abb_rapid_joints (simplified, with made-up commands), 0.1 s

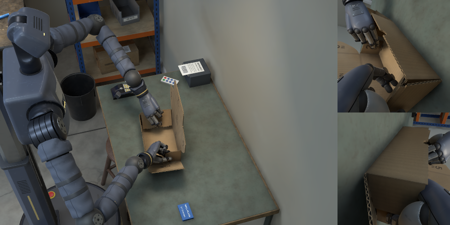R joints 17 49 -55 112 5 -22 -26, 502 -138 38, 82 -6 -56, 8 100 1, 0, tips 14 39 124, 23 52 124, 7 51 125, -10 43 56, -22 42 51. L joints 72 43 -105 108 46 -30 -18, 504 79 51, 51 6 -86, 3 100 9, 42, tips 15 -23 124, 24 -83 125, 6 -77 125, -10 -40 66, -21 -39 59. Torso joints 739. Base. Camera 221 -1229 1543, 17 66 -74, 97 -25 0
T_ROB_R: MoveAbsJ [17.2,49.3,-55.4,112.2,4.8,-22.1,-25.8], v10, fine, tool0;
T_ROB_R: g_MoveTo 0.0;
T_ROB_R: Set_thumb [13.7,39.2,123.9];
T_ROB_R: Set_index [23.4,51.6,124.4];
T_ROB_R: Set_middle [7.0,50.9,124.7];
T_ROB_R: Set_ring [-10.1,43.3,55.7];
T_ROB_R: Set_little [-22.2,42.1,51.0];
T_ROB_L: MoveAbsJ [71.5,42.9,-104.5,107.6,46.4,-29.7,-18.2], v10, fine, tool0;
T_ROB_L: g_MoveTo 41.6;
T_ROB_L: Set_thumb [15.4,-23.1,124.4];
T_ROB_L: Set_index [23.8,-82.6,125.3];
T_ROB_L: Set_middle [6.2,-76.8,124.9];
T_ROB_L: Set_ring [-9.5,-39.7,66.1];
T_ROB_L: Set_little [-20.9,-38.9,59.2];
Set_torso [738.9];
Set_base [0.0,0.0,0.0];

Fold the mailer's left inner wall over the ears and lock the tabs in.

T_ROB_R: MoveAbsJ [15.8,48.3,-54.6,110.5,3.0,-20.9,-25.8], v100, fine, tool0;
T_ROB_R: Set_thumb [18.6,69.1,109.9];
T_ROB_R: Set_index [20.7,40.6,119.4];
T_ROB_R: Set_middle [4.6,36.6,117.3];
T_ROB_R: Set_ring [-10.3,43.6,55.5];
T_ROB_R: Set_little [-21.7,41.7,51.0];
T_ROB_L: MoveAbsJ [71.9,43.1,-104.9,107.3,47.4,-29.3,-18.9], v30, fine, tool0;
T_ROB_L: g_MoveTo 37.4;
T_ROB_L: Set_thumb [15.4,-27.1,124.4];
T_ROB_L: Set_index [23.8,-81.6,125.3];
T_ROB_L: Set_middle [6.2,-76.5,126.0];
T_ROB_L: Set_ring [-9.6,-39.7,66.2];
T_ROB_L: Set_little [-20.7,-38.9,59.3];
